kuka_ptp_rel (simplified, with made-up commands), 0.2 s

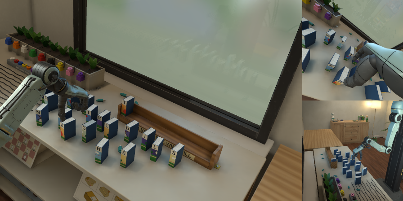R joints 1 1 123 -5 -86 7, 555 -7 878, 1 0 -100, 99 -16 1, 53, tips 19 7 149, 19 105 150, 8 53 89, -13 48 80. Torso joints 642. Base. Camera -196 -729 1591, 77 38 -52, 51 -85 12

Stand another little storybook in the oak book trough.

PTP_REL {A1 -0.94, A2 -2.26, A3 1.86, A4 -0.67, A5 0.25, A6 1.03}
